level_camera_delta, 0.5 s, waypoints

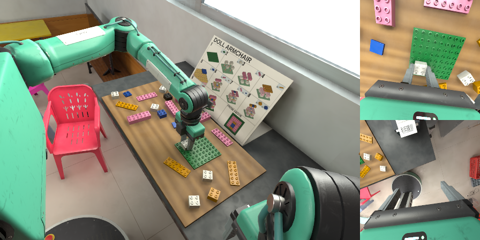R 137 374 71, 0 100 0, 39 0 -92, 110. L 73 604 514, 1 100 1, 55 0 -83, 31. Base. Camera 642, 5 69 72, 100 -8 0

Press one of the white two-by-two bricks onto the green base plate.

R501500500500500500500 L500507501500500500469 B500500500
